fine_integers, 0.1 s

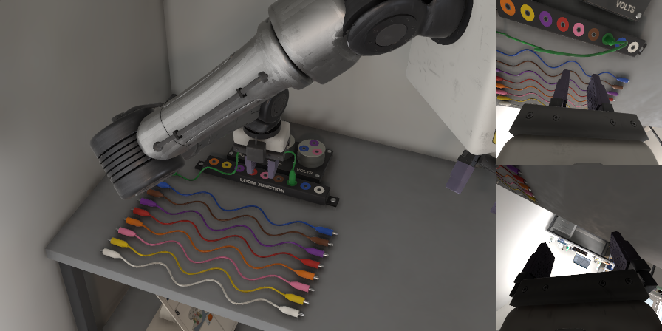R 126 -67 983, -36 61 -71, -31 -79 -53, 94. L 355 254 949, 8 -5 -100, -56 -83 -1, 31. Base. Camera -582 568 1827, 71 -22 -66, -29 -96 0
12610,-6689,98318,-24294,2488,5954,9400,35531,25391,94874,29762,-9176,1469,3094,0,0,0

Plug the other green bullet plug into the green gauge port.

12597,-6707,98307,-24299,2486,5961,9400,37321,28155,95328,29031,-12419,-300,3094,-3,-5,3
